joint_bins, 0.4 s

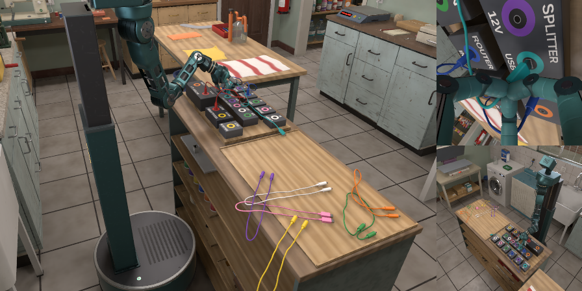R joints -33 14 107 -49 -79 -98, 549 179 977, 55 16 -82, -62 74 -27, 0, tips 0 -10 137, 5 3 135, -9 5 137. Torso joints 735. Base. Camera -180 -1329 1717, 34 77 -54, 92 -40 1

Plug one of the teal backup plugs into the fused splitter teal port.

128 132 129 132 118 119 23 128 132 124 123 126 122 133 125 122 128 128 128 128
